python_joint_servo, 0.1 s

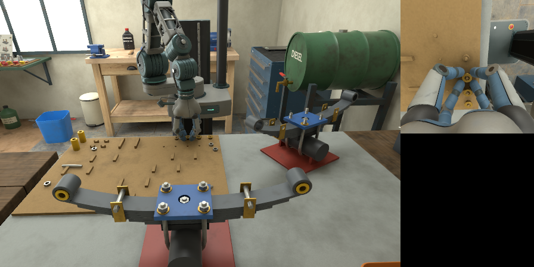R joints 72 -104 14 133 0 33 -100, 353 -6 27, 0 0 -100, -67 74 0, 24, tips 0 -22 158, 21 0 158, 0 22 158, -22 0 157. Torso joints 591. Base. Camera 1216 36 487, -89 1 -46, 2 100 -2
arm.servo_j([1.257, -1.816, 0.249, 2.315, -0.002, 0.581, -1.751])
arm.gripper.move(0.024)
arm.move_thumb(0.000, -0.022, 0.158)
arm.move_index(0.021, 0.000, 0.158)
arm.move_middle(0.000, 0.022, 0.158)
arm.move_ring(-0.022, 0.000, 0.157)
torso.move(0.591)
base.move(0.000, 0.000, 0.000)

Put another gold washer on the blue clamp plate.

arm.servo_j([1.258, -1.816, 0.251, 2.315, -0.003, 0.575, -1.752])
arm.gripper.move(0.005)
arm.move_thumb(0.000, -0.017, 0.158)
arm.move_index(0.015, 0.000, 0.158)
arm.move_middle(0.000, 0.017, 0.158)
arm.move_ring(-0.017, 0.000, 0.157)
